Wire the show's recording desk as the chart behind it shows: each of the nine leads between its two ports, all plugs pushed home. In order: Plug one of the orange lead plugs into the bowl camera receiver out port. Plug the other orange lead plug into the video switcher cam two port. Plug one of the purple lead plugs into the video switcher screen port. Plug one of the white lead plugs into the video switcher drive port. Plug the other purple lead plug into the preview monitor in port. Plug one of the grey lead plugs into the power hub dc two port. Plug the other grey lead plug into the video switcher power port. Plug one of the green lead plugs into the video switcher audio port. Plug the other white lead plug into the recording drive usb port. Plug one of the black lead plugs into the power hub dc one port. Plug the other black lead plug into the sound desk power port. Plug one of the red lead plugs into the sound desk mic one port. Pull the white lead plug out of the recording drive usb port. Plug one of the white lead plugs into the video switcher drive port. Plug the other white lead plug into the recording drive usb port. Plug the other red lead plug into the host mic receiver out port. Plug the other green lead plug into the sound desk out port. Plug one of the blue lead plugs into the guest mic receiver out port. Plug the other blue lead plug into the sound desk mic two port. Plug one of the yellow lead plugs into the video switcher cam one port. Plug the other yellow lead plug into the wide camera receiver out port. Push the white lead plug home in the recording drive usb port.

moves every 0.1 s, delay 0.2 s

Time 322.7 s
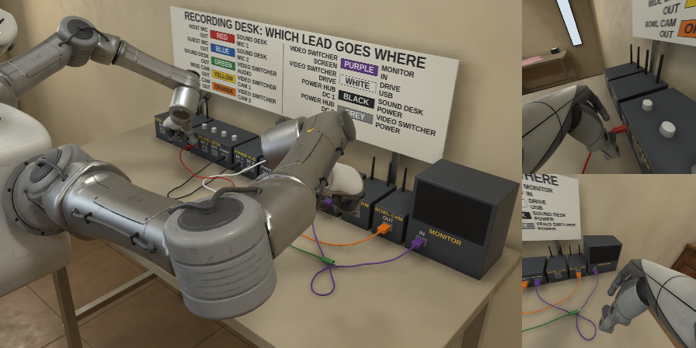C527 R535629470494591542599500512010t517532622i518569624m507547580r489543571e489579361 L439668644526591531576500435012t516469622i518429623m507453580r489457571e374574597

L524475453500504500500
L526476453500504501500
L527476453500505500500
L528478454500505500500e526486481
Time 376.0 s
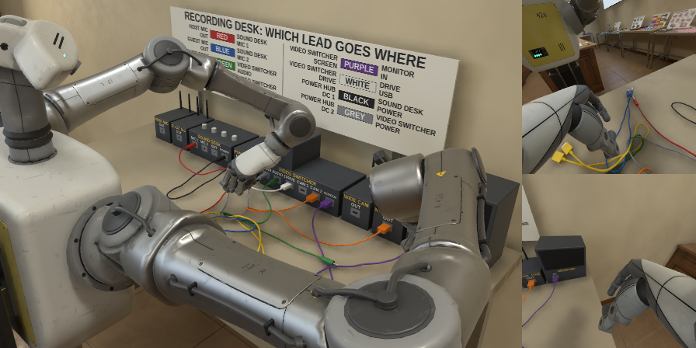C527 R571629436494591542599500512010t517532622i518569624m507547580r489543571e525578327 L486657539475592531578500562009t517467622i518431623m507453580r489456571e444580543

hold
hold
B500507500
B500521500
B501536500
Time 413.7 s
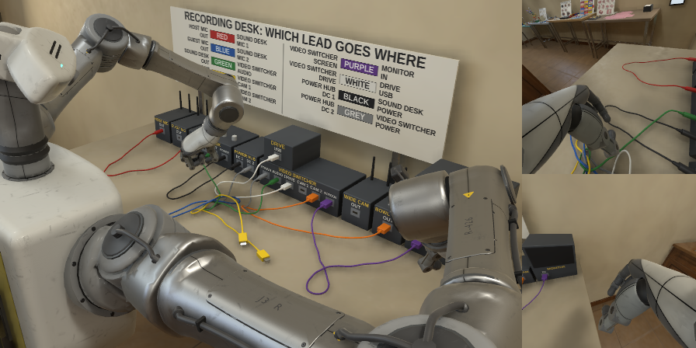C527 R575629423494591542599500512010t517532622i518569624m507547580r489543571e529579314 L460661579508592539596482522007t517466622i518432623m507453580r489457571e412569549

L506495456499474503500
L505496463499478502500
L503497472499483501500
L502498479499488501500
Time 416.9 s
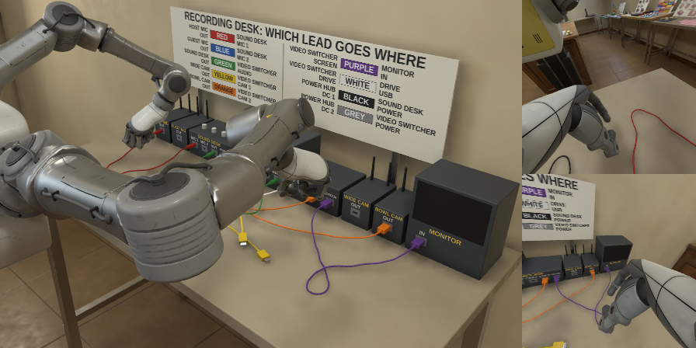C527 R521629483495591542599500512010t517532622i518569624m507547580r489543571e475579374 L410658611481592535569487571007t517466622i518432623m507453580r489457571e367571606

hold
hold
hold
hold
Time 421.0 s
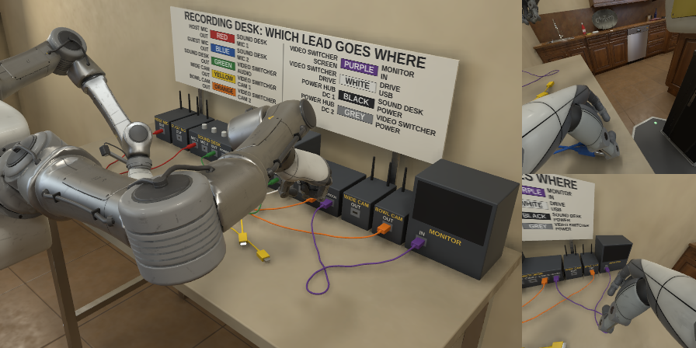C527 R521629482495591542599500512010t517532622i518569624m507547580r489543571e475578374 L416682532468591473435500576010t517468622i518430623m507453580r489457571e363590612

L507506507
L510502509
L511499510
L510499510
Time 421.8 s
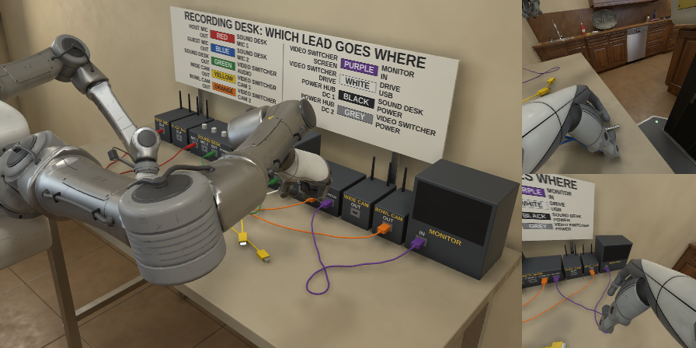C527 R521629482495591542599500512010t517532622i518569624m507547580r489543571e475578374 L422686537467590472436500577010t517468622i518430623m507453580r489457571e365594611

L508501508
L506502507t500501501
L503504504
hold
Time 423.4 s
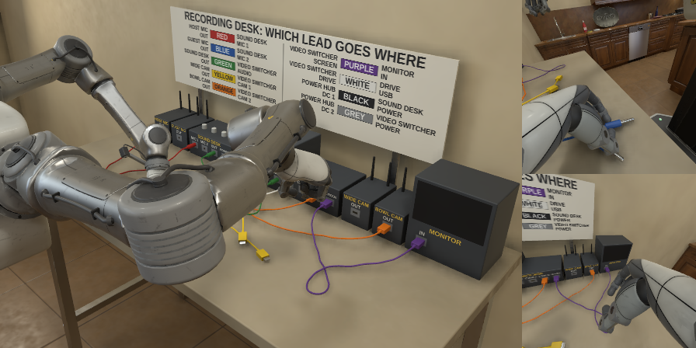C527 R521629482495591542599500512010t517532622i518569624m507547580r489543571e475578374 L427686541468591474436499576002t517462623i519436624m507453580r489457571e367594611

Lt501483493i503516491m500500496r500500497
Lt502479491i504519489r500500497
Lt502480491m500500497r500500497
Lt502480491i504519490m500500497r500500497
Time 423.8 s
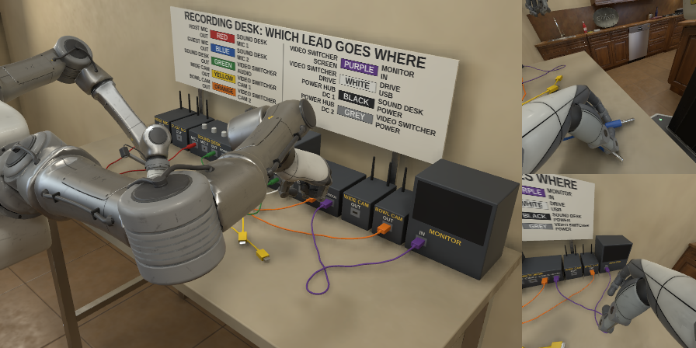C527 R521629482495591542599500512010t517532622i518569624m507547580r489543571e475578374 L427686541468591473436500577000t518461622i519438623m507453577r489456569e367595611

Lt502480492m500500497r500500497
Lt502480492m500500497r500500497
Lt502480492m500500497r500499497
Lt502480491m500500497r500499497
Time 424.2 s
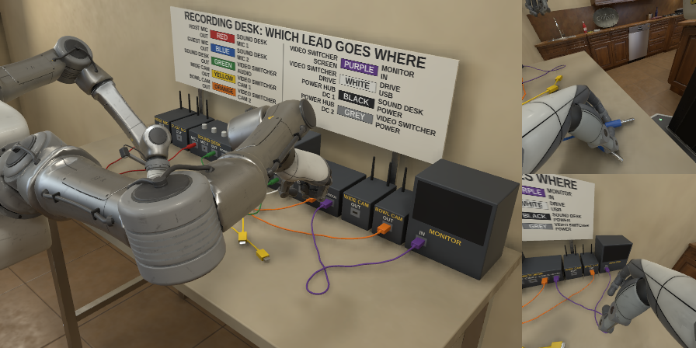C527 R521629482495591542599500512010t517532622i518569624m507547580r489543571e475578374 L427686541468591473436500577000t518460622i519438623m507453573r489456565e367595611

Lt502480492m500500497
Lt502480492m500499497r500499498
Lt502480492
L498497500t502480492m500499499r500499499
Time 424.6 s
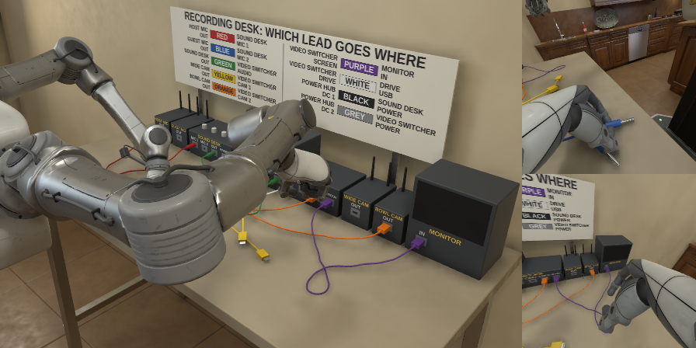C527 R521629482495591542599500512010t517532622i518569624m507547580r489543571e475578374 L427686541468591473436500577000t518460622i519438623m507453569r489455562e366595611

L498490500t502480492r500499499
L498478500t501482493i503517491
L497467500t500488495i502512494m500499499r500499499
L492464504500503500500t500492497i500509496
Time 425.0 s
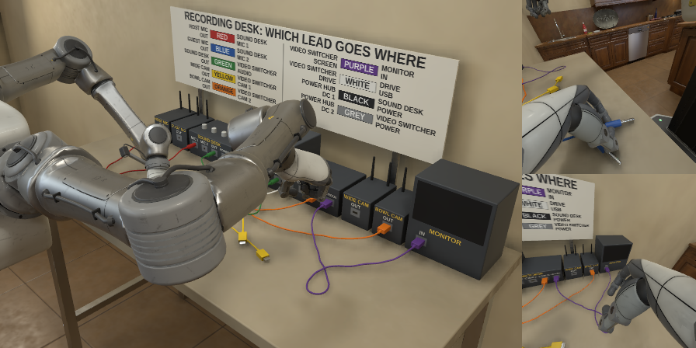C527 R521629482495591542599500512010t517532622i518569624m507547580r489543571e475578374 L427684541468591473436500577000t518460622i519438623m507452568r489454560e365592611

L482468512500508500500t500491497i497510495
L474476519500513500500t501488495i501512494
L468484523500515501500t501485494i502514493m500500501
L466488525500516501500t501483493i503515492
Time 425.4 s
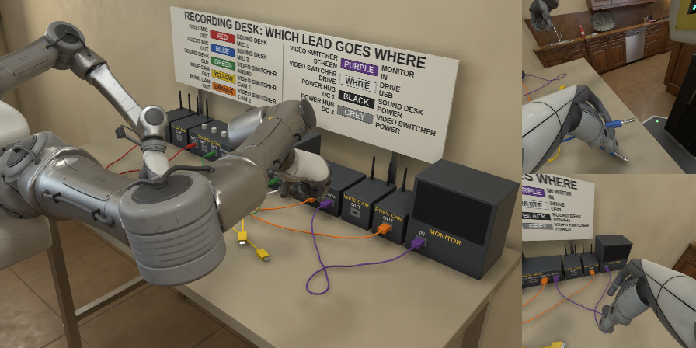C527 R521629482495591542599500512010t517532622i518569624m507547580r489543571e475578374 L422670545467591476441500581001t518461622i519438623m507451567r489453560e359582612

L465490525499517501500t502482492i504517490
L465491525500517501500t502480491i504519489
L465492525500517501500t502480491
L464492527500517501500t502480492
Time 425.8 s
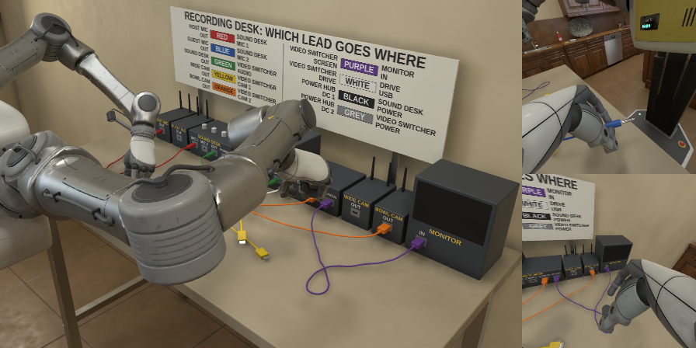C527 R521629482495591542599500512010t517532622i518569624m507547580r489543571e475578373 L409666555462591483461501592000t518460622i519438623m507451568r489453560e350579614

L463493528500516501500t502480492
L463493529500516501500t502480492
L464494530500516501500t501480492
L465496531501516501500t501480492e485493500
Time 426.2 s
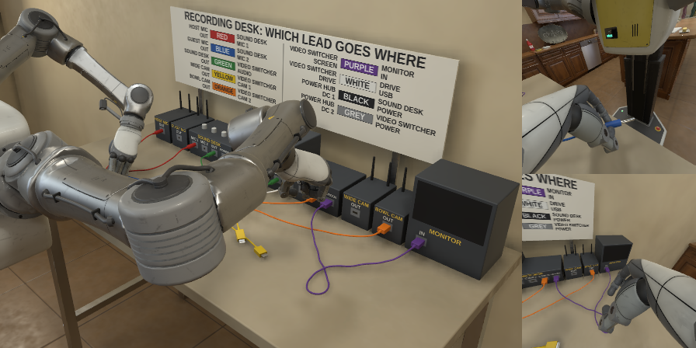C527 R521629482494591542599500512010t517532622i518569624m507547580r489543571e475578373 L394662567460591492483501599000t518460622i519438623m507451568r489453560e341576615

L465497532501516501500t501480492e487493499
L465498533501516501500t501480491
L465498533500515501500t501480491
L466499533500514501500t501480491
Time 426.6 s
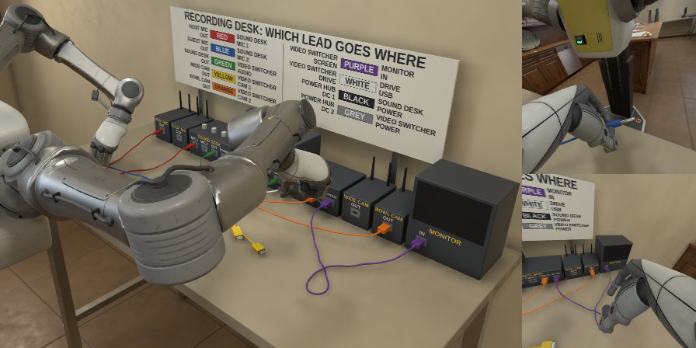C527 R521629482494591542599500512010t517532622i518569624m507547580r489543571e475579373 L380661580459591502505500600000t518460622i519438623m507451568r489453560e333573615

L467499531501514501500t501480492
L472499527501512501500t501480492
L478499521501509501500t501480492
L484500515500507501500t501480492
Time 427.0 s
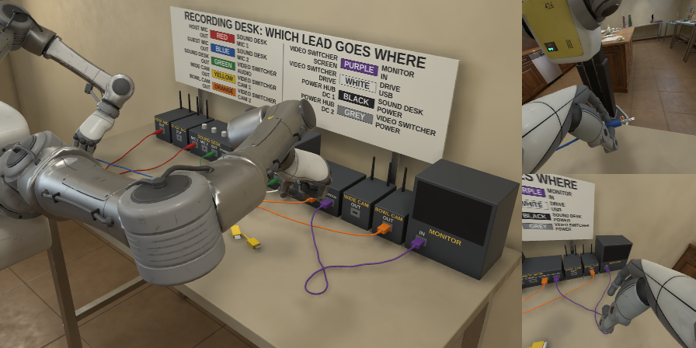C527 R521629482495591542599500512010t517532622i518569624m507547580r489543571e475579373 L367660593460591510525500597000t518460622i519438623m507451568r489453560e325572615

L489500510500505501500t501480491e500497499
L492500506501503501500t501483493i504517491
L495499504501502500500t500488496i502512494m500500499
L496499502t500492497i502509496
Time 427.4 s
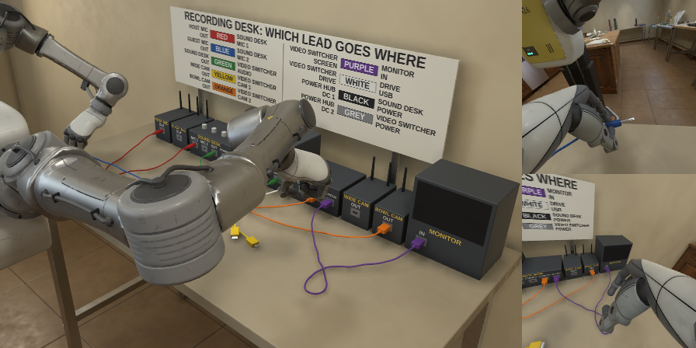C527 R521629482495591542599500512010t517532622i518569624m507547580r489543571e475579374 L362660599461591513533500594000t518460622i519438623m507451568r489453560e323571615

Lt500492497
Lt500491497
Lt500491497
Lt499491497
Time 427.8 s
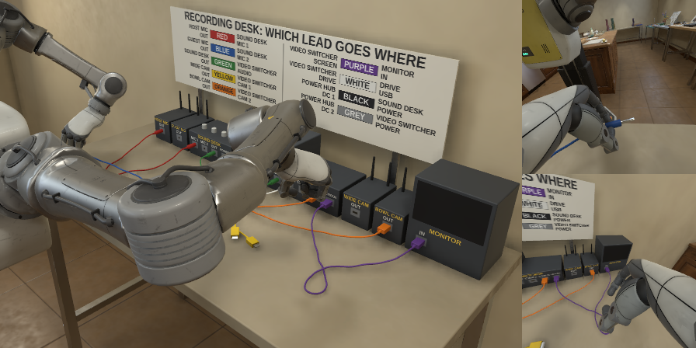C527 R521629482495591542599500512010t517532622i518569624m507547580r489543571e475579374 L361660600461591514534500594001t518461622i519438623m507451567r489453560e322571614

Lt500491497m500500501
Lt500490497
Lt500490497
Lt500490497
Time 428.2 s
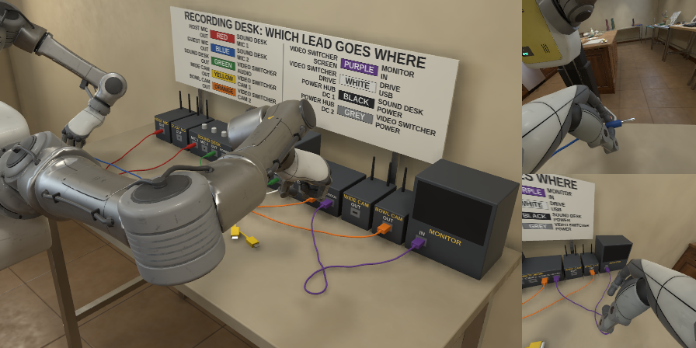C527 R521629482495591542599500512010t517532622i518569624m507547580r489543571e475579374 L361660600461591514534500594001t518461622i519438623m507451567r489453560e322571614

Lt500490497
Lt500490496
Lt500490496
Lt500490496
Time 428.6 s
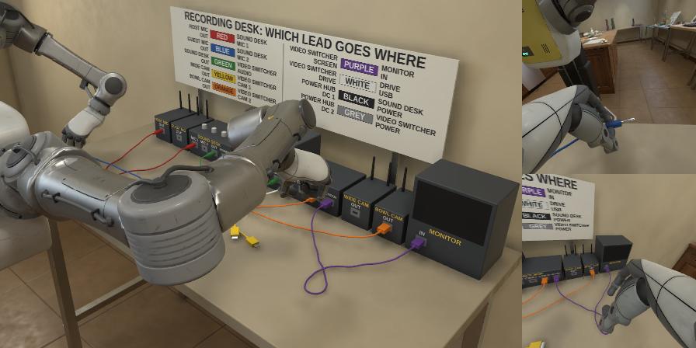C527 R521629482495591542599500512010t517532622i518569624m507547580r489543571e475579374 L361660600461591514534500594001t518461623i519438623m507451568r489453560e322571614

Lt500491497
L497500504500501500500t500491497
L492500511500502500500t500491497
L487499519500502500500t500491497
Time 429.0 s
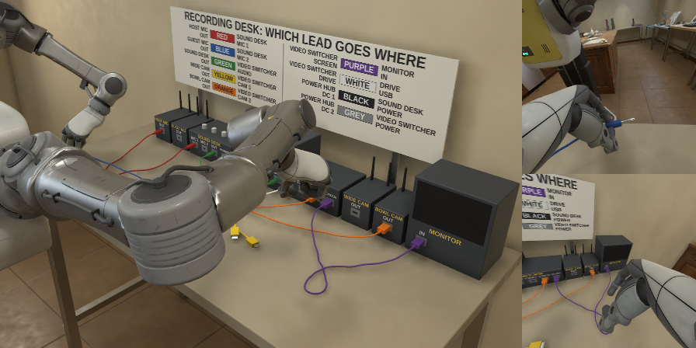C527 R521629482495591542599500512010t517532622i518569624m507547580r489543571e475579374 L361660600461591514534500594001t518461622i519438623m507451568r489453560e322571614

L483499525500503500500t500490497
L482499528500504500500t500490497
L481500528500504501500t500489496i501510495
L482500528501504501500t500487495i502512494
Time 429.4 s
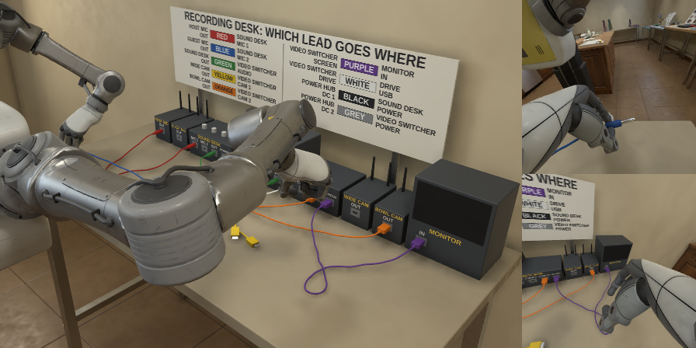C527 R521629482495591542599500512010t517532622i518569624m507547580r489543571e475579373 L356660609462591515538500593001t518461622i519438623m507451568r489453560e317571614

L482499528501504500500t500485494i502514493
L482499528501504500500t500483493i503516492e495499499
L481499528501504500500t501481492i504517490e496498499
L481499529501504501500t501479491i504519489
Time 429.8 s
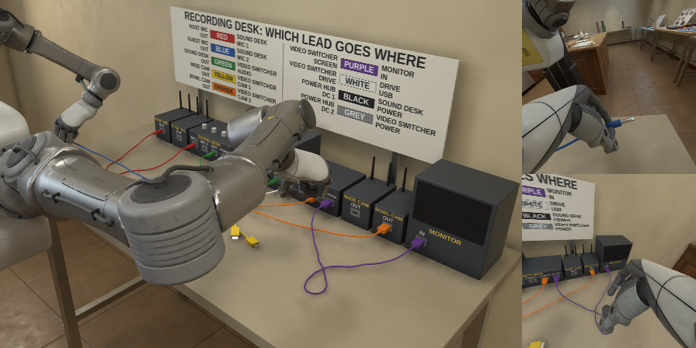C527 R521629482495591542599500512010t517532622i518569624m507547580r489543571e475579374 L349660621462591517543500590000t518461622i519438623m507451568r489453560e313572614

L482499528500504501500t501480491
L482500528500504501500t501480491
L482500528501504500500t501480491
L482499528501504500500t500482492i503517490
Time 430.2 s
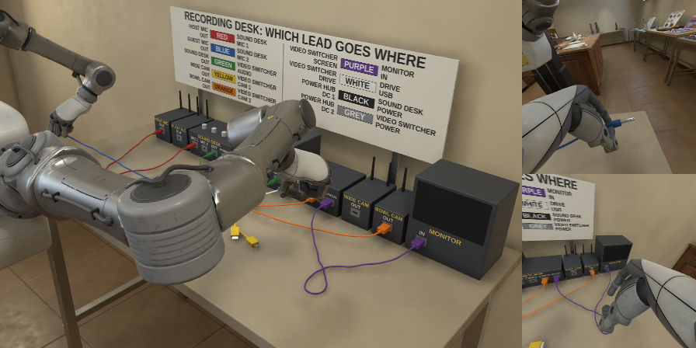C527 R521629482495591542599500512010t517532622i518569624m507547580r489543571e475578374 L341660633463591519547501588000t518460622i519438623m507451568r489453560e311572614

L482499528501504500500t501480491i504519489
L483499525501504500500t500482493i502517491
L485499521501503500500t500484494i500515492
L489499515501502500500t500482493i503517491
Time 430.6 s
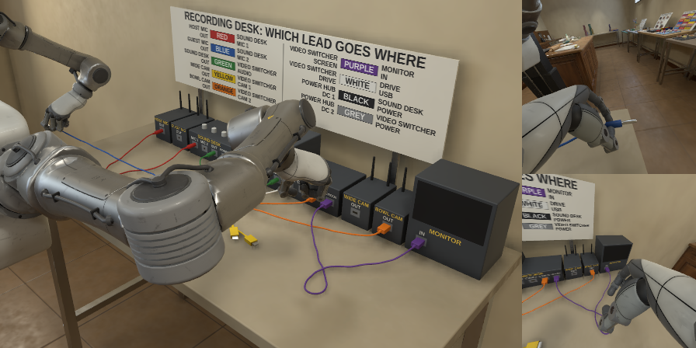C527 R521629482495591542599500512010t517532622i518569624m507547580r489543571e475578374 L334660645464591521552501585000t518460621i521438623m507451568r489453560e310574614

L492499511501502500500t500487495i503513493m500500499
L495499507t499492497i500508496
L496499504t500492497
L497499502t500491497
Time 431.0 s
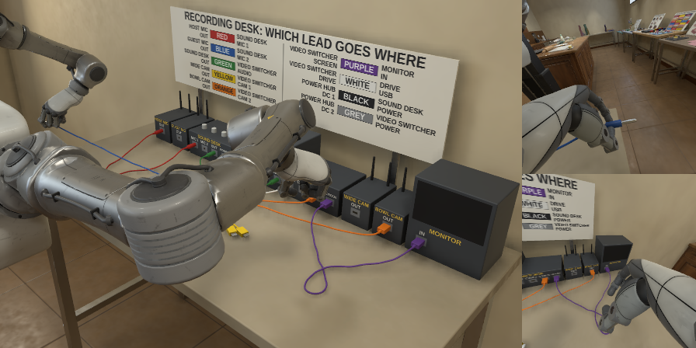C527 R521629482495591542599500512010t517532622i518569624m507547580r489543571e475578374 L330660651465591523554500584000t518460622i521438623m507451567r489453560e310574614

L498500501t500491497
Lt500491497
Lt500490497
Lt500490497m500500501
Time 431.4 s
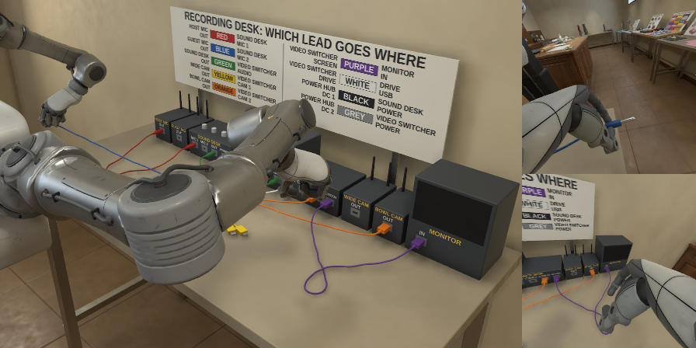C527 R521629482495591542599500512010t517532622i518569624m507547580r489543571e475578374 L330660653465591523555500584001t518461622i519438623m507451567r489453560e310574614

Lt500490497
Lt500490497
Lt500491496
Lt500491496
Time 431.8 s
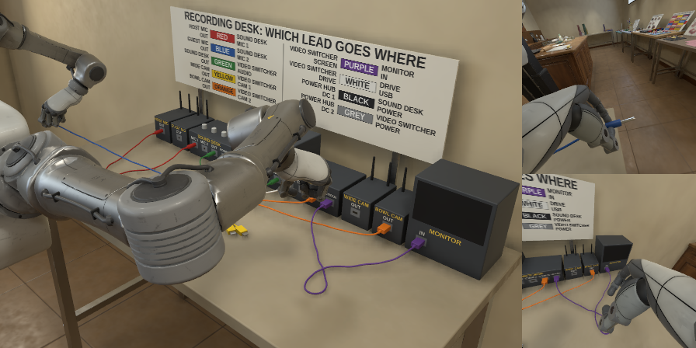C527 R521629482495591542599500512010t517532622i518569624m507547580r489543571e475578374 L330660653465591523555500584001t518461622i519437623m507451568r489453560e310574614

Lt500491496
Lt500491497
Lt500491497
Lt500491497
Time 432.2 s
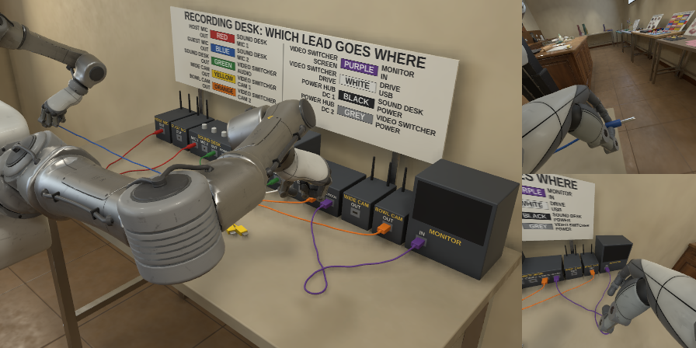C527 R521629482495591542599500512010t517532622i518569624m507547580r489543571e475578374 L330660653465591523555500584001t518461622i519437623m507451568r489453560e310574614

Lt500491497
Lt500491497
Lt500491497
Lt500491497
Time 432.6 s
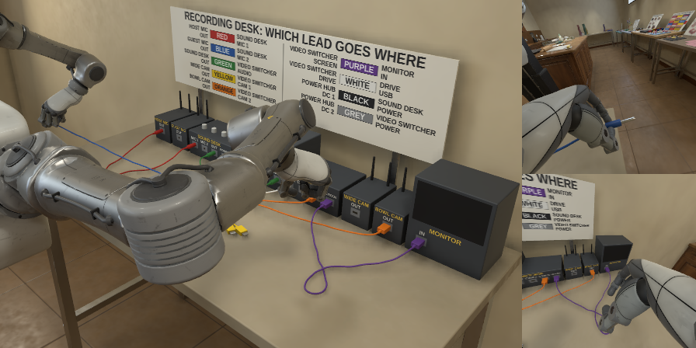C527 R521629482495591542599500512010t517532622i518569624m507547580r489543571e475578374 L330660653465591523555500584001t518461622i519437623m507451568r489453560e310574614

Lt500491497
L499495500t500491497
L500487502t500491497
L501478503500501500500t500491497e504490498
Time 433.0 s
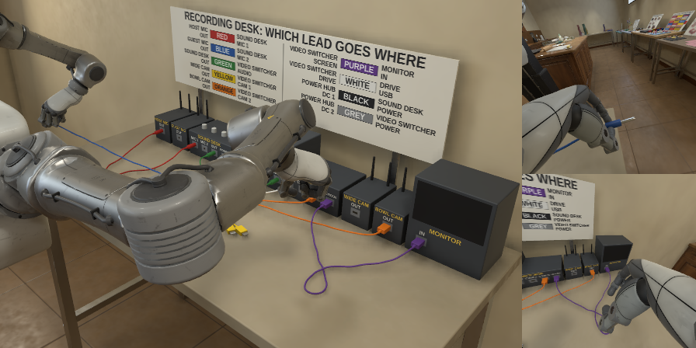C527 R521629482495591542599500512010t517532622i518569624m507547580r489543571e475578374 L330660653465591523555500584001t518461622i519437623m507451568r489453560e310574614

L502472504t500491497
L502469505t499491497
L501469505t499491497
L501470505t499491497
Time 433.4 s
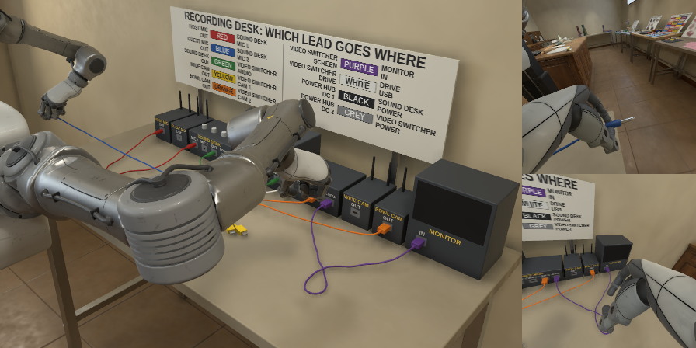C527 R521629482495591542599500512010t517532622i518569624m507547580r489543571e475579374 L331651654465591523555500583001t518461622i519437623m507451568r489453560e309569612

L502470505t500489496i502511495
L502470505t500490496i502510495
L502469505t499491497i501509496
L501470505t499491497e508488497
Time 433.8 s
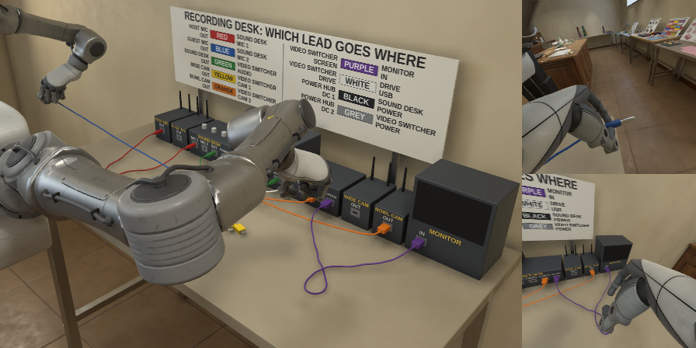C527 R521629482495591542599500512010t517532622i518569624m507547580r489543571e475579374 L332638657465591523555500583001t518461622i519438623m507451568r489453560e309565611

L500473504t499491497e511486497
L501478503t500491497e512487497
L500484502t500491497e510489497
L499489502t500491497e509493499
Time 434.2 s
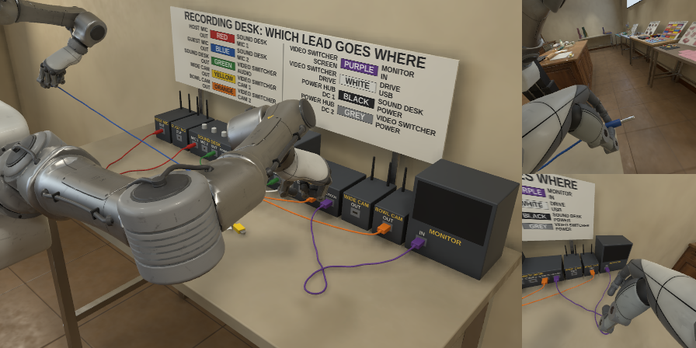C527 R521629482495591542599500512010t517532622i518569624m507547580r489543571e475579374 L333627659465591523555500583001t518461622i519437623m507451568r489453560e312560609

L499492501t500491497e507496500
Lt500490497e506498500
L499498500t499490496i502510495
Lt500487495i503512494
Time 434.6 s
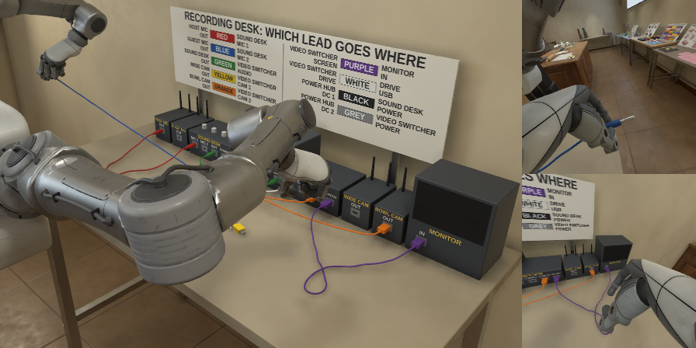C527 R521629482495591542599500512010t517532622i518569624m507547580r489543571e475579374 L333622659465591523555500583001t518461622i519437623m507451568r489453560e314557608

Lt500485494i503514493
Lt499489496i501510495m500500499
Lt499489496
Lt499488495i501512494
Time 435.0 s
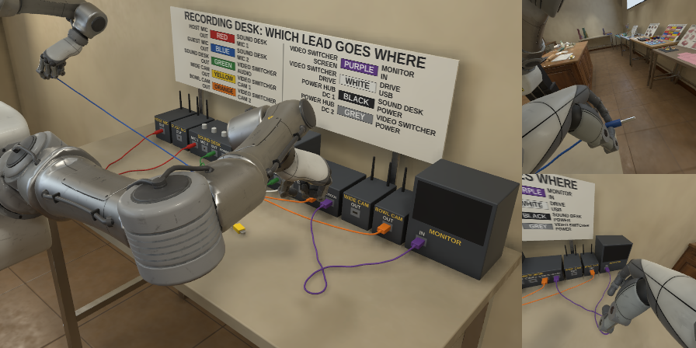C527 R521629482495591542599500512010t517532622i518569624m507547580r489543571e475579374 L333622660465591523555500583000t518461622i520438623m507451568r489453560e314557608

Lt499490496i502510495
Lt499491497i502509496
Lt499489496i502511495
Lt499490496i502510495
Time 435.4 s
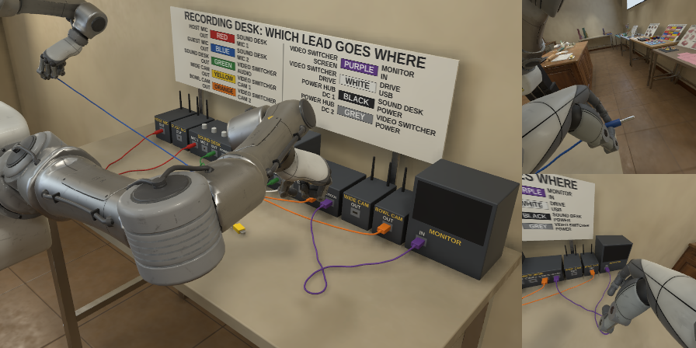C527 R521629482495591542599500512010t517532622i518569624m507547580r489543571e475579373 L333622660465591523555500583001t518461622i519438623m507451567r489453560e314557608

Lt499491497i501509496
Lt499488496i502511495m500500501
Lt499489496i502510495
Lt499489496
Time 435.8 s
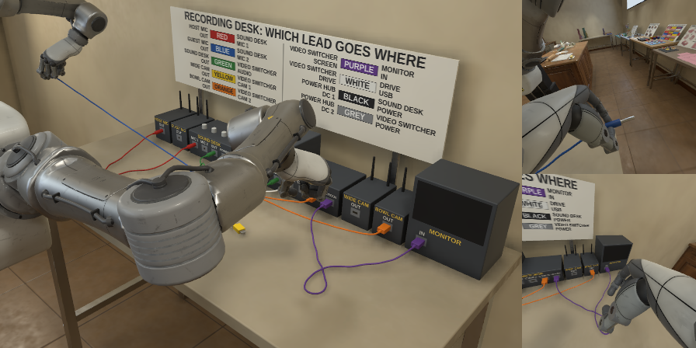C527 R521629482495591542599500512010t517532622i518569624m507547580r489543571e475579373 L333622660465591523555500583001t518461622i519438623m507451567r489453560e314557608

Lt499491497i502509496
Lt499490496
Lt499491497
Lt499491497
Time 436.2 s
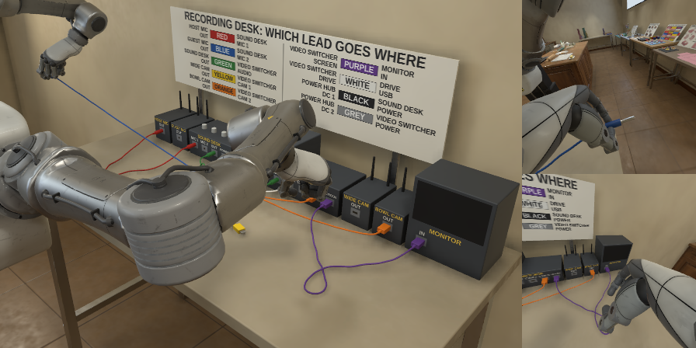C527 R521629482495591542599500512010t517532622i518569624m507547580r489543571e475579374 L333622660465591523555500583001t518461622i519438623m507451568r489453560e314557608

Lt499491497
Lt499491497
Lt499491497
Lt499491497
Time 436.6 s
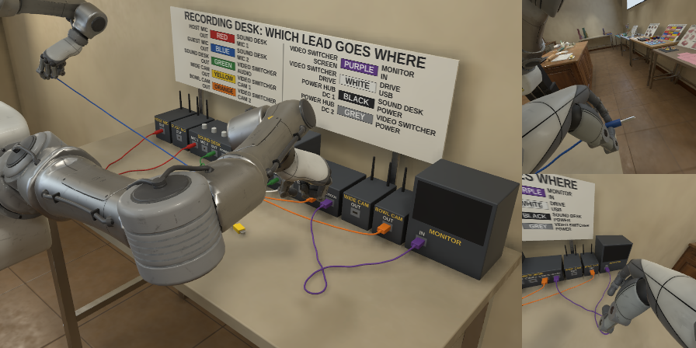C527 R521629482495591542599500512010t517532622i518569624m507547580r489543571e475579374 L333622660465591523555500583001t518461622i520438623m507451568r489453560e314557608

Lt499491497
Lt499490497
Lt499490497
Lt499490497
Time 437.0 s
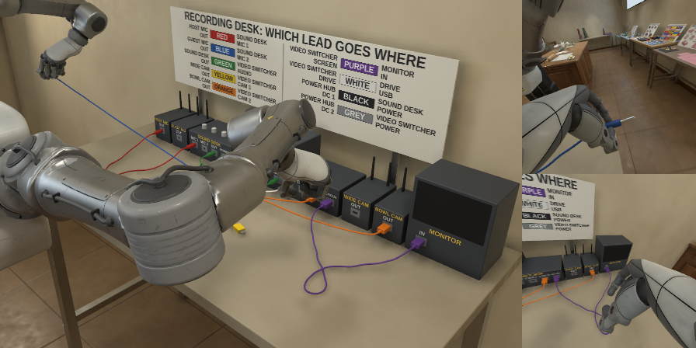C527 R521629482495591542599500512010t517532622i518569624m507547580r489543571e475579374 L333622660465591523555500583001t518461622i520438623m507451568r489453560e314557608

Lt499491497
Lt499491496
Lt499490496
Lt499491497
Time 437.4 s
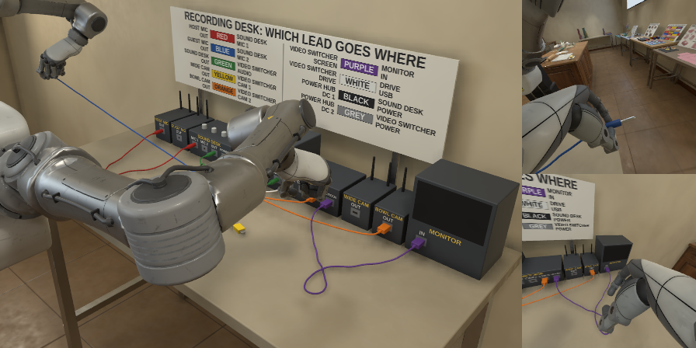C527 R521629482495591542599500512010t517532622i518569624m507547580r489543571e475579374 L333622660465591523555500583001t518461622i520437623m507451568r489453560e314557608

Lt499491497
Lt499491497
Lt500491497
Lt500491497
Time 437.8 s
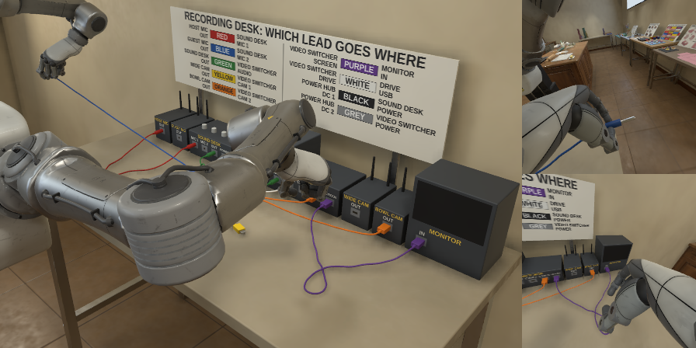C527 R521629482495591542599500512010t517532622i518569624m507547580r489543571e475579374 L333622660465591523555500583001t518461622i520437623m507451568r489453560e314557608

Lt500491497
Lt500491497
Lt500491497
Lt500491497
